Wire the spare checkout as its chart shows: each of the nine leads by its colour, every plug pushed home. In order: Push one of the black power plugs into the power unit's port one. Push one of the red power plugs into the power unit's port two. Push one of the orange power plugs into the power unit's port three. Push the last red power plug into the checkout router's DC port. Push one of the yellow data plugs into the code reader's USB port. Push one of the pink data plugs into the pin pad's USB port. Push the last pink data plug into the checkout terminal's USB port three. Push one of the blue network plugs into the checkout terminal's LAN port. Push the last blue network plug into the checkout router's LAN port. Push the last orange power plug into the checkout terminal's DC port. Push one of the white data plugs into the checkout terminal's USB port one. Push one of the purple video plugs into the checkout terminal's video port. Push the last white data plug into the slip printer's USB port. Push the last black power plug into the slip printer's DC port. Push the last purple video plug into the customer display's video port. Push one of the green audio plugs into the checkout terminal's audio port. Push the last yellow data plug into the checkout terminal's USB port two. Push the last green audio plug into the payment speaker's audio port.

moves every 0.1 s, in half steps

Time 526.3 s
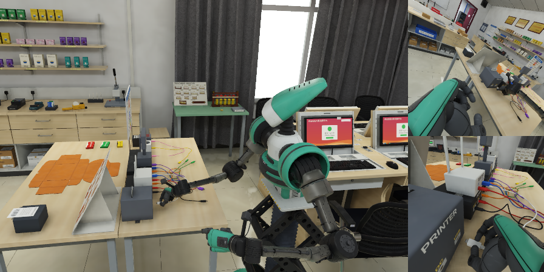C521 R447731591448585492482498598003t518535607i518558609m507545562r489543556l478542551e546694620 L518683479498541591600500502014t517473607i517433608m507457575r490459566l478461560e623679456

R476498492504498505500
R485498496502498504500
hold
hold
hold
hold
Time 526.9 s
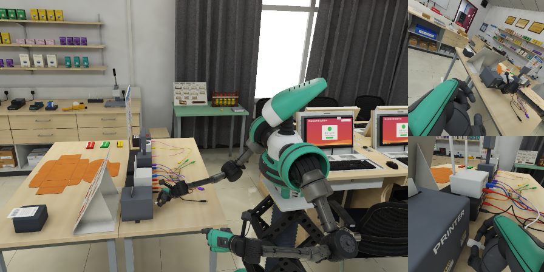C521 R445731590447584493481497598003t518535607i518558609m507545562r489543556l478542551e544692618 L518683479498541591600500502014t517473607i517433608m507457575r490459566l478461560e623679456

R496500502
R494500501
R490498498500502500500
R488498499500506500500
R488498497500510500500
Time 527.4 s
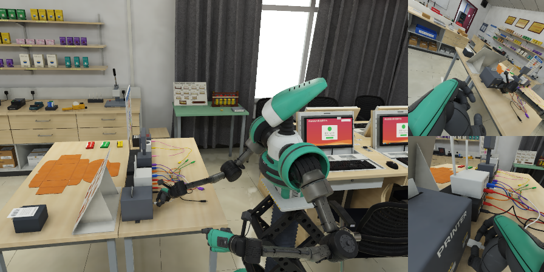C521 R443731590447584494483497598003t518535607i518559609m507545562r489543556l478542551e543691617 L518683479498541591600500502014t517473607i517433608m507457575r490459566l478461560e623679456

R487496495500514500500
R484496494500518500500
R481496494500516500500
R480496496501514502500t507527481i507471474
R480498496501510502500
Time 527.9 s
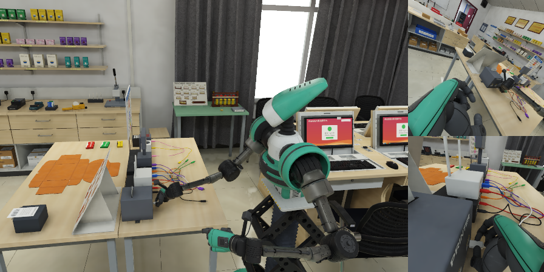C521 R441730590446584501496496600002t514536606i518559610m507545562r489543556l478542551e539687610 L518683479498541591600500502014t517473607i517433608m507457575r490459566l478461560e623679456

R480500496500506500500
R481498498498502501500t507527481i507470476
hold
hold
hold
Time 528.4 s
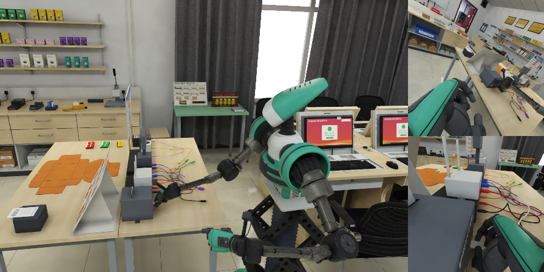C521 R440730589446584503499496600002t512536605i518560610m507545562r489543556l478542551e538686607 L518683479498541591600500502014t517473607i517433608m507457575r490459566l478461560e623679456

R492500502t507521487i505476483
R496500502t503508497i502490496
R496498502t500499500i500501500
R498496501
R501492502t500498500i499503500
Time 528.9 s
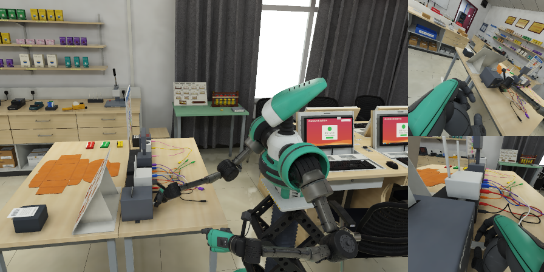C521 R440730589446584502499497600003t512535605i518560610m507545562r489543556l478542551e538686608 L517683479498541591600500502014t517473607i517433608m507457575r490459566l478461560e623679456

R505486502t500497500i499503500
R511476504500498500500t500494500i499506499m500499502r500499501l500499501
R515470504500494500500t503495501m500499505r500499502l500500503
R523468507500482500500t504497501i500503499m500499506r500498506l500499504
R529470510499470498500t504499501i500500499m500500506r500499504l501498506e530530566
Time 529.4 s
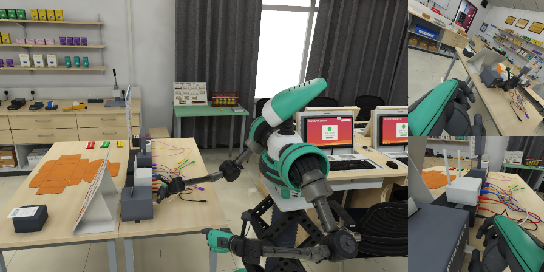C521 R444723590446584497490497599012t515529606i517566609m507544568r490541560l478541554e541690613 L518683479498541591600500502014t517473607i517433608m507457575r490459566l478461560e623679456

R537478513499454498500t503500500m499500506r501497504e542534591
R543486515499440498500t502500500m499499505r501498503l501500502e551530606
R548494517500432500500r500499503l501500502e558520616
R546496518500428500500m500500502r500500502e557502621
R546498518499426498500e553484623
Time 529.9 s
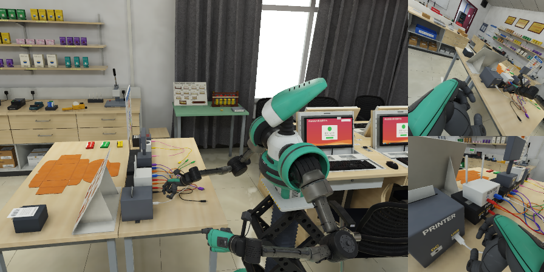C521 R456720593456585470439497579011t517529606i517566608m506543574r490539564l479540559e554695640 L518683479498541591600500502014t517473607i517433608m507457575r490459566l478461560e623679456

R546498518499426498500r500501501l500499501e547468620
R546500518499426498500r500501501e539450617
R546502518499426498500
R546502518499426498500r500500501
R544502518498426496500
